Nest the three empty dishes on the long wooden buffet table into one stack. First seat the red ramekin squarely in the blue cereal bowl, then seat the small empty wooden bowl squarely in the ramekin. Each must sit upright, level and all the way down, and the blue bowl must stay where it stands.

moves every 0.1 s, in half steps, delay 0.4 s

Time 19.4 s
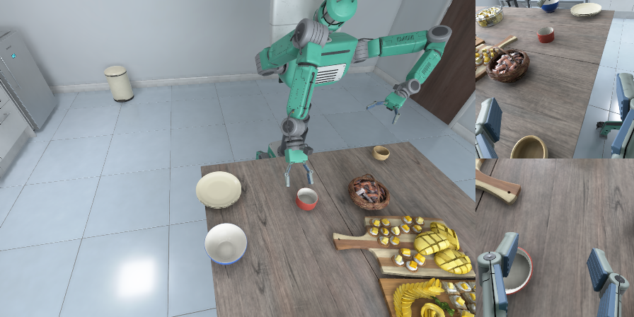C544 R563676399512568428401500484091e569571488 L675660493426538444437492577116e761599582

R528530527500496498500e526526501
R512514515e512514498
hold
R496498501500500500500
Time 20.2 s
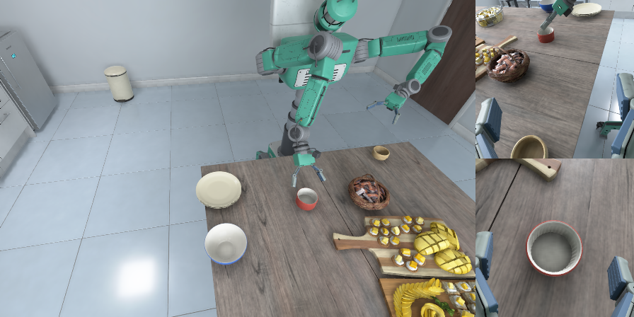C544 R578692412519568429403500474116e585582490 L675660493426538444437491577116e761599582

R499546474
R499550474
R500544482
R501536490
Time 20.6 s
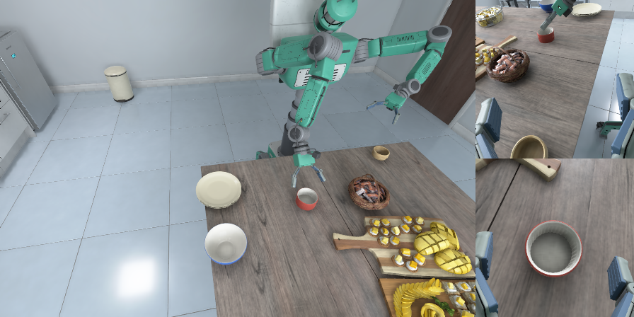C544 R578693411519568429403500474114e585583489 L675660493426538444437492577116e761599582

R499522496e496524488
hold
hold
R498496502500500500460
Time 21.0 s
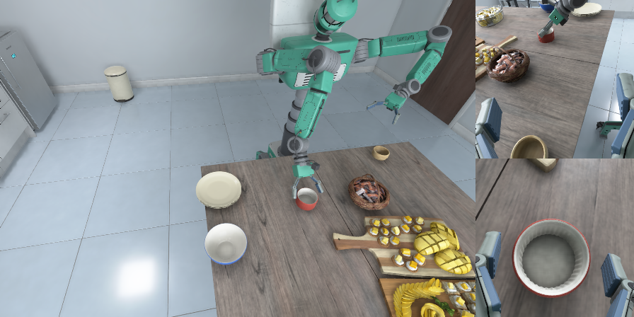C544 R579705405519569430403500474106e585595483 L675660493426538444437492577116e761599582

hold
hold
hold
hold
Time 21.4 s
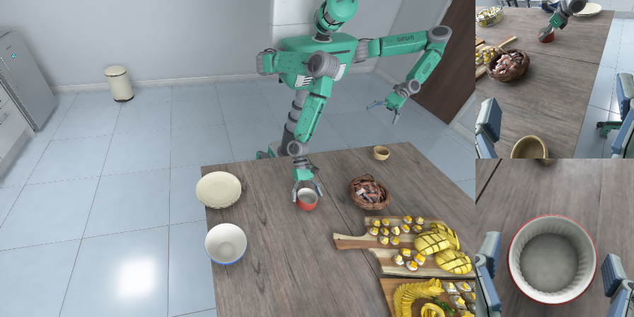C544 R579707405519569430403500474106e585596483 L675660493426538444437492577116e761599582

hold
hold
hold
R492480499
R485462496500502500500
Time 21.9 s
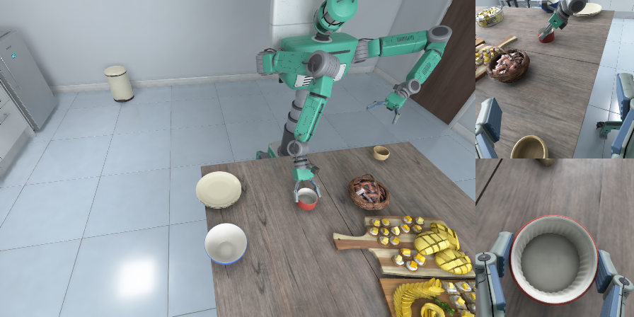C544 R579707405519569430403500474088e585596483 L675660493426538444437492577116e761599582

R479438493500504500500
R473422491500504500500
R464414484500504498500
R455416482500506498500e444436507
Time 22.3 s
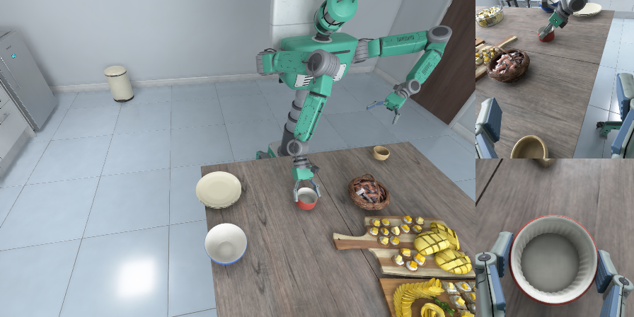C544 R578705404518568430403500474088e585595483 L675660493426538444437491577116e761599582

R449420478500510500500e444444507
R447424477500512500500e449450509
R445432477500512500500e448460507
R445440479500512500500e450468504
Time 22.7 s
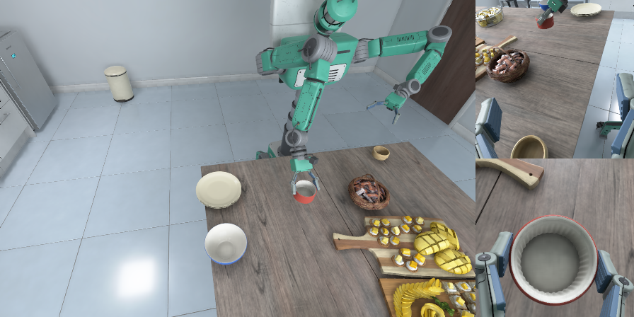C544 R570687401516569429402500478088e575579486 L675660493426538444437491577116e761599582

R456454483500510500500e460480501
R470468488498506500500e474488499
R485484494
R496492499500502500500
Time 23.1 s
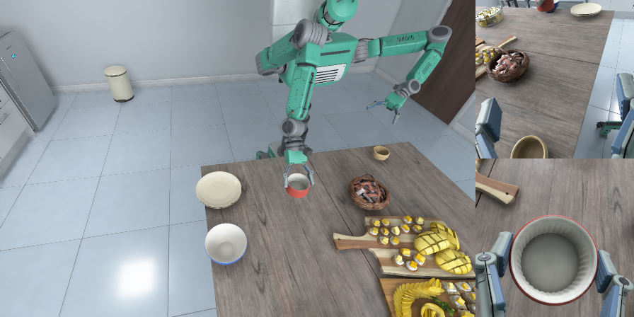C544 R560674397510569428401500486088e567571488 L675660493426538444437491577116e761599582

hold
hold
hold
hold
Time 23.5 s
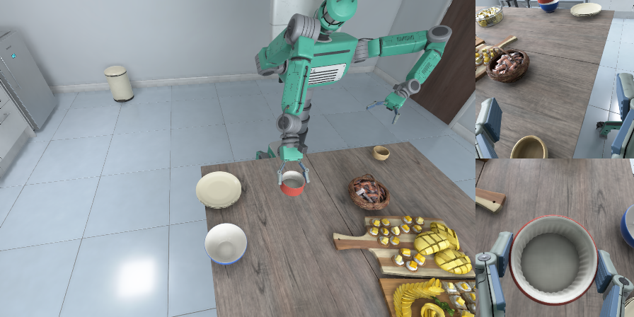C544 R555669394507569428400500490088e560567489 L675660493426538444437492577116e761599582

R499498504
hold
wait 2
B499498501
B497492502
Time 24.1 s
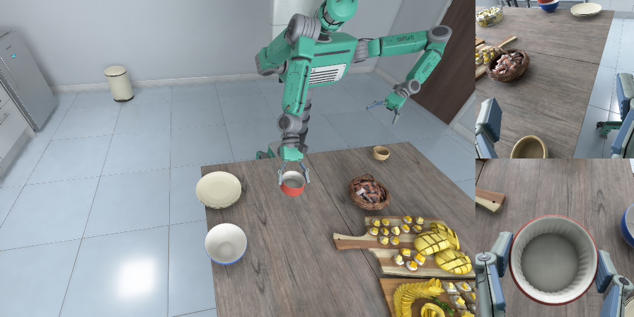C544 R555669394507569428400500490088e561567489 L675660493426538444437492577116e761599582

B495483505
B492474508
B489465510
B486457512
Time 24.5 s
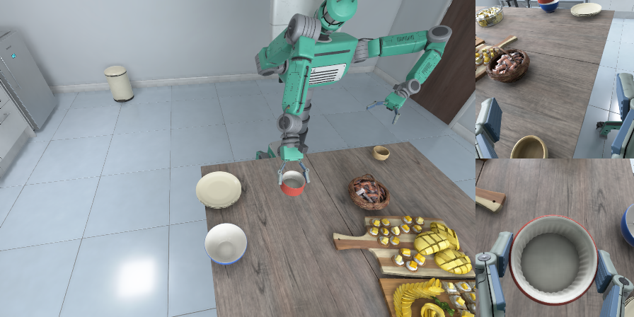C544 R555669394507569428400500490088e561567489 L675660493426538444437491577116e761599583

B484451514
B482446515
B481441517
B480437518
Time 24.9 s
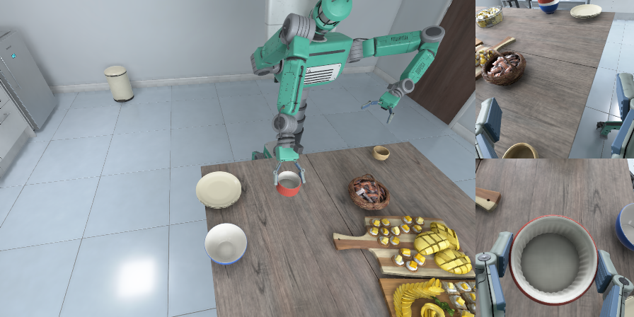C544 R549669393508569428401500488088e551567487 L667660494428538442435491576116e750599585

B480435519
B480434519
B479434519
B479435518
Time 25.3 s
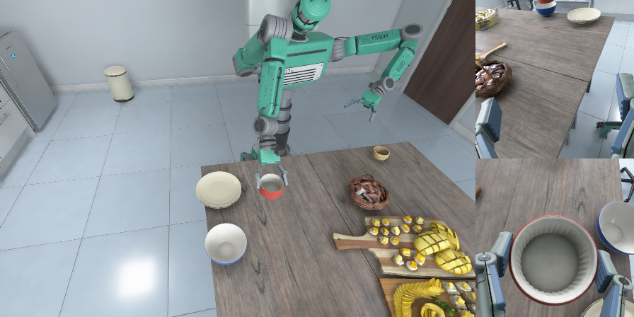C544 R533669390512569428401500484088e531567484 L645660496430538439432491573116e725599591

B480438518
B482442517
B483447515
B485453513
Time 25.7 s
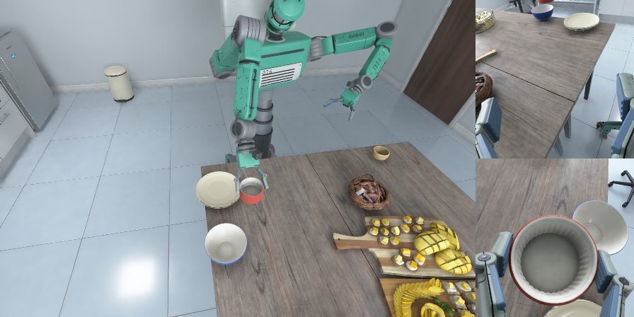C544 R512669384516569429403500477088e502567477 L617660498434538435427492568116e687599598

B487460511
B490467509
B492475507
B495484505
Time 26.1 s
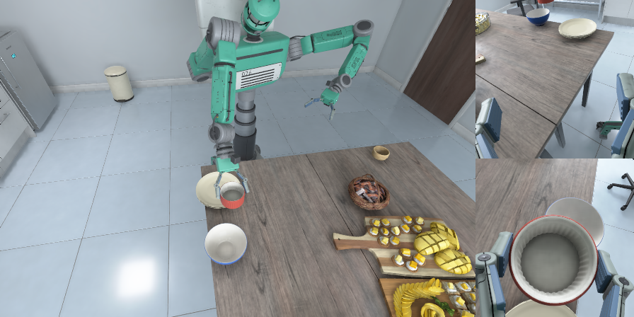C544 R496669379520569430404500473088e483567472 L595659497438538432424492564116e662599601

hold
hold
hold
hold
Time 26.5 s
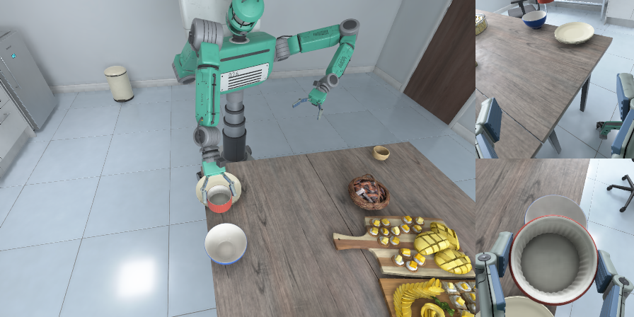C544 R487669375522569431405500470088e474567469 L584659496440538430422492562116e650599602

hold
hold
hold
hold
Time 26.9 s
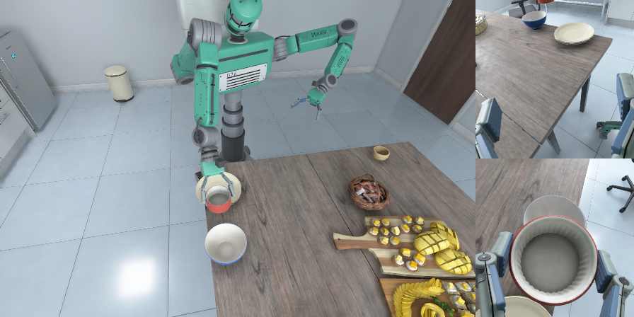C544 R488669375522569431405500470088e474567470 L584660497440538430422491562116e650599603

hold
hold
R502508488
R508524469
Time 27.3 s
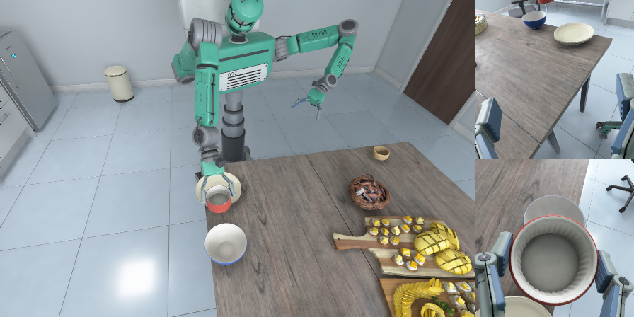C544 R487669375522569431405500470088e473567469 L584660497440538430422491562116e650599602

R515542448
R522550435
R521554431
R520552435
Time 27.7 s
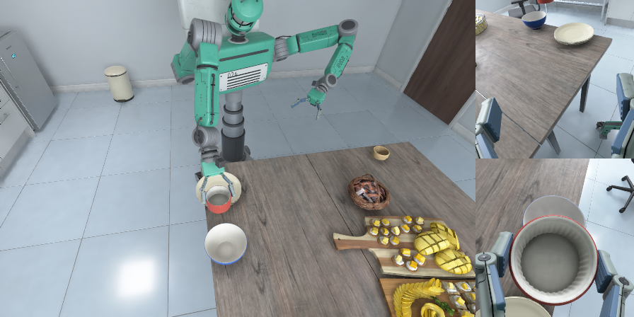C544 R488670374522569431405500470088e473568468 L584660497440538430422492562116e650599602

R514540450
R508524467
R504506485
R502498498
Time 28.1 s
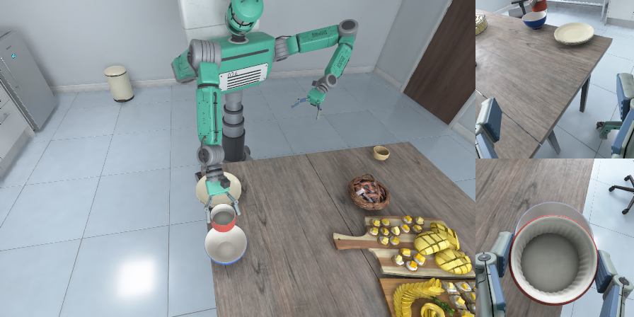C544 R492681361522569431405500470088e472582458 L584660497440538430422492562116e650599602

hold
hold
R497512494
R496530488
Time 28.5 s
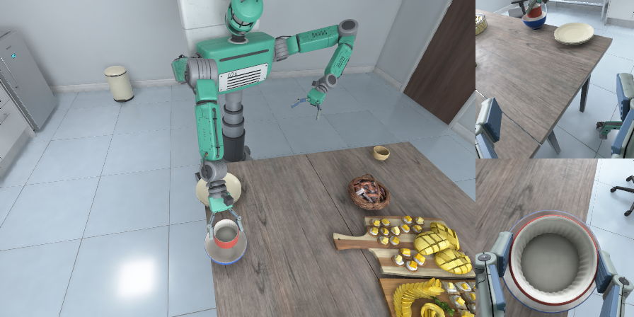C544 R494688353522569431405500470088e470592452 L584660497440538430422492562116e650599602

R496544488
R497548492
R498540496
R498526500
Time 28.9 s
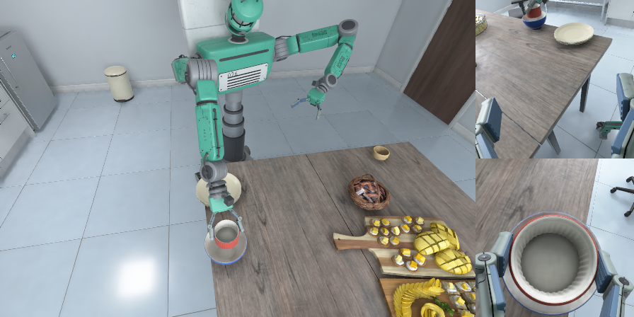C544 R495690351522569431405500470088e470596450 L584660497440538430422492562116e650599602

R499518504
R499516504
R498508502
hold
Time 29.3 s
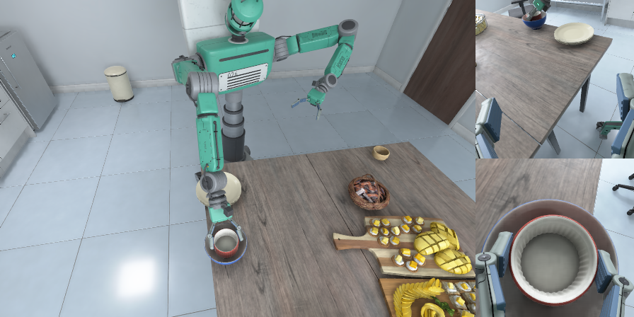C544 R494700349522569431405500470088e471604448 L584660497440538430422492562116e650599602

hold
R500500502500500500510
R500500502500500500507
hold
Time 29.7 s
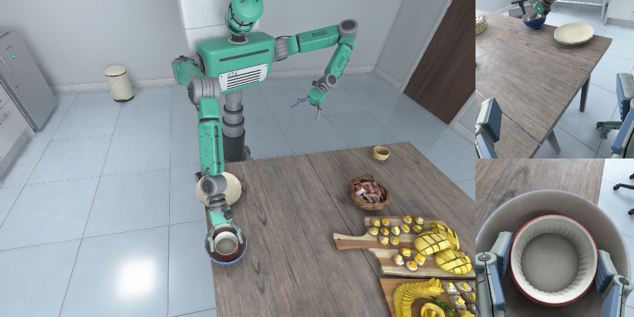C544 R494703349522568430405500470088e472606448 L584660497440538430422492562116e650599602

hold
R499494504500498500496 L500498500
R497478504 L514502500502494500500
R497456506500500500503 L534508498504486499500
R494438517 L556514495506476499500
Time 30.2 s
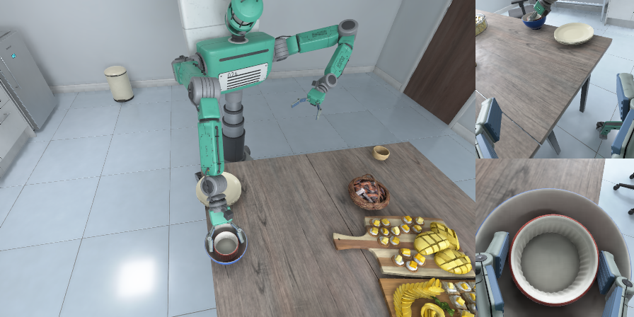C544 R494703349522569431405500470097e472607448 L584660497440538430422492562116e650599602

R490428532500500500509e496434519 L572520493508470497500
R485432554e508424533 L580520492508466497500
R477442573500500500506e522424544 L581520490510466499500
R472448582e524428549 L584522491510466499500
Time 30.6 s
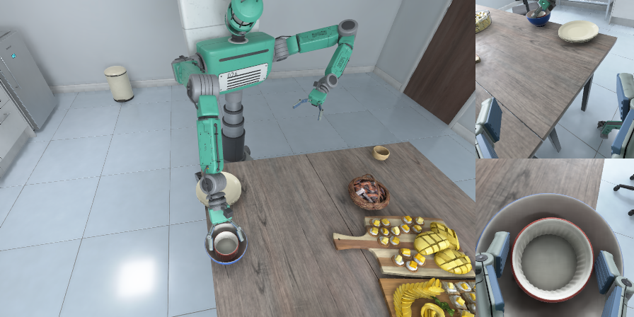C544 R494699350522569431405500469093e471603449 L588661496443539428419491558116e650600604

R472448582500500500505e518432550 L585522489510464497500
R472452580e512438549 L584524491508464497500
R475454574e508444545 L584522491508464497500
R481464557500500500500e503460536 L583522489510464499500
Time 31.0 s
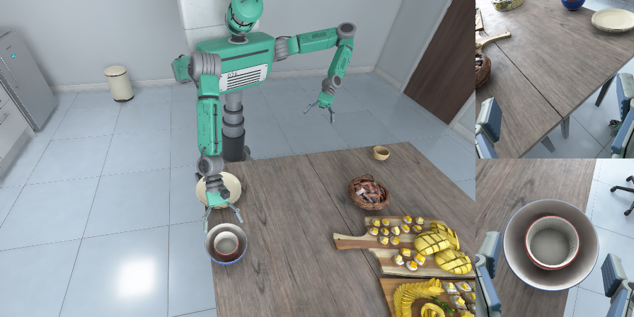C544 R490684363522568430405500469109e475582459 L607666493464545418407488534116e651606611

R487476538e501476524 L581520490510466499500
R490490519e499490508 L581522490510466497500
Re498498500 L581520490510464497500
L581522490510464497500
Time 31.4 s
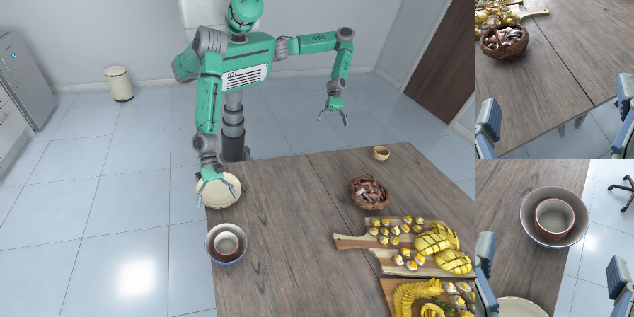C544 R486675377522568430405500469114e478571468 L623672491484551415401488511116e652612613

L581522490508466497500
L582520492508466497500
L578520492510464497500
L568516493510464497500
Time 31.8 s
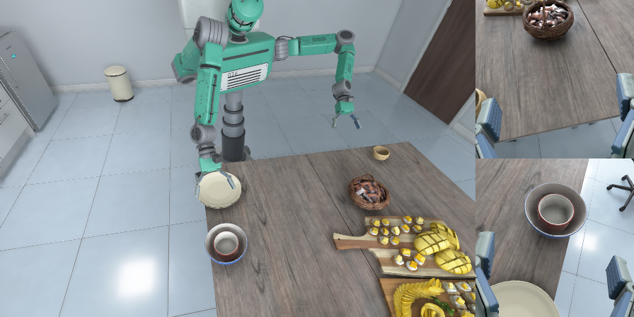C544 R484672383522568430405500469114e478567471 L644678489509558419402490481116e653615609

L558514495510466499500
L560516494508470499500
L568520493506474497500
L578524492506476497500
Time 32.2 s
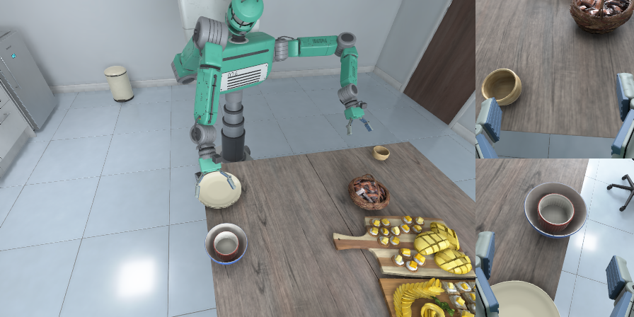C544 R484672383522568430405500469114e478567472 L661683486530562428410493456116e653616602

R498498500 L580526492506478497500
L564520494506482499500
L542512497504486499500
L520504499502492498500
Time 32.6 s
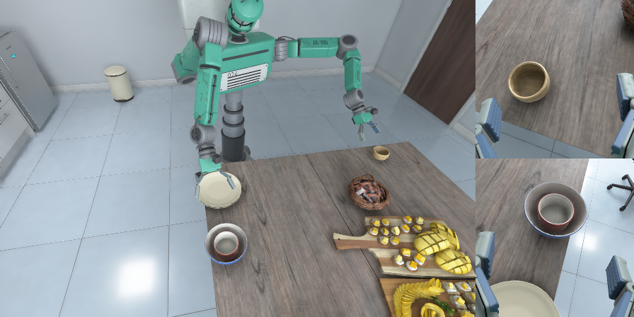C544 R484672383522568430405500469114e478567472 L676688485545566440422497438116e652617593

hold
hold
hold
hold
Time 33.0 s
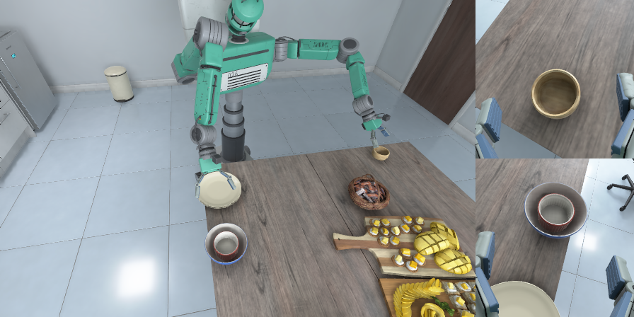C544 R484672383522568430405500469114e478567472 L689693483552568448430499429116e651618587

L496494501
L494492501
R496498501 L494492501
hold
hold
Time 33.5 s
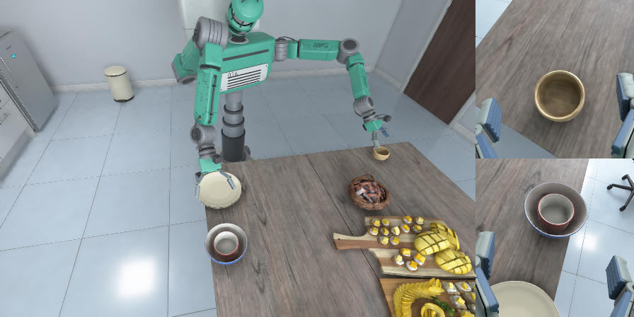C544 R484672383522568430405500469114e478567472 L689693483553567448430500428116e651618587

L498498500500500500489
L504512498
L509528493500500500482
L513538490
L511538491
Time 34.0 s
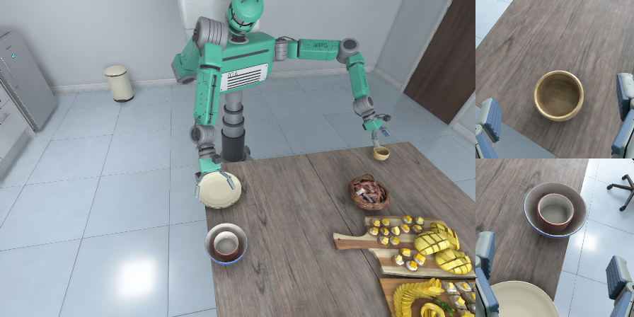C544 R484672382522568430405500469114e477567471 L689692483553567448430500428116e651618587

L507534493
L501528496
L498514498
L498500500
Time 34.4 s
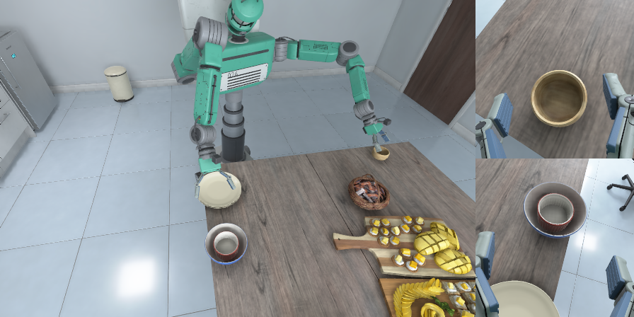C544 R484672383522568430405500469114e477567471 L691698481553568448430500428098e651621584

hold
L498496502500500500462
hold
hold
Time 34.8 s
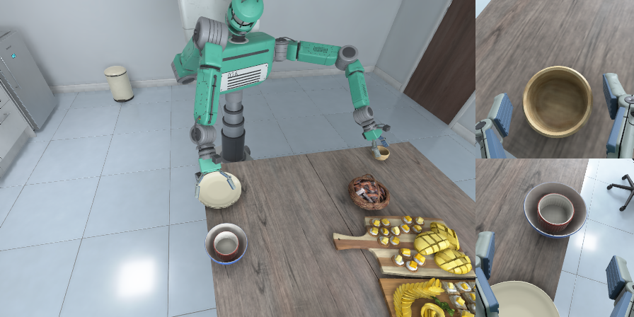C544 R484672382522568430405500469114e477567471 L692705480553567448430500428098e650625581

hold
hold
hold
hold
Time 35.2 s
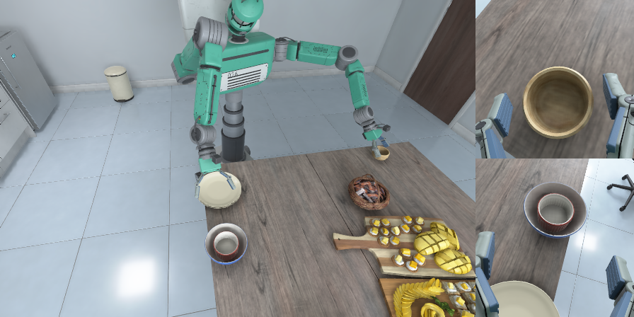C544 R484672383522568430405500469114e477567471 L692705480553568448430500428094e650625581

hold
L492476503
L487452506500502500500
L479426511500504500500
L474412515500506500500
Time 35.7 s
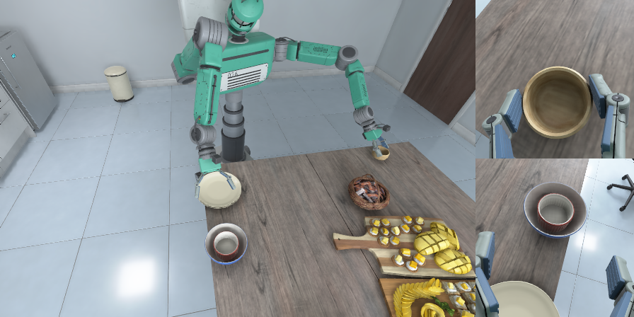C544 R484672382522568430405500469114e477567471 L692705480553568448430500428075e650625581

L466404518500508500500
L458406521500510500500
L451412524500514500500
L449422525500516500500
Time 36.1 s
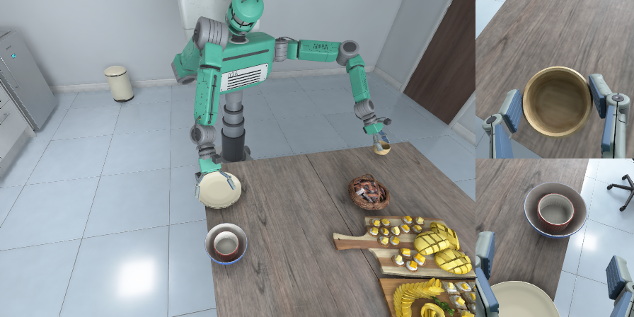C544 R484672382522568430405500469114e477567471 L690694482552567447429500430075e651620585

L458442521502512500500e501488536
L470460514502508500500e501496520
L485480508500504500500e499494510
Le499498496
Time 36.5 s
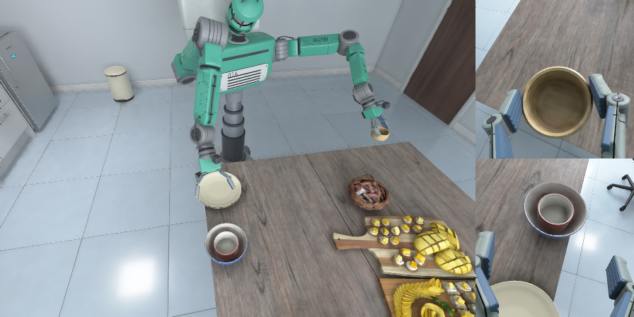C544 R484672383522568430405500469114e477567471 L680673487546567442422500437075e652609599

hold
L498494500
hold
B500498495
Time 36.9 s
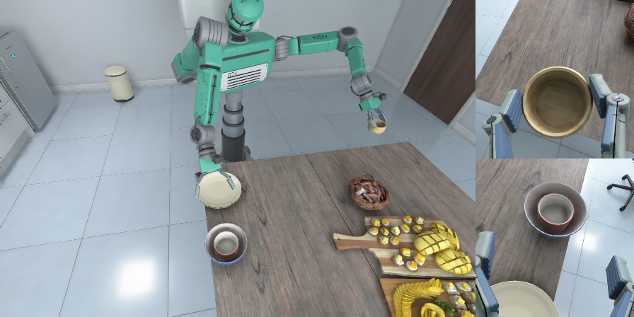C544 R484672383522568430405500469114e478567471 L676669489544567441420500440075e652608603

B501495486
B502492475
B502490465
L492494497 B502487456
B502484448
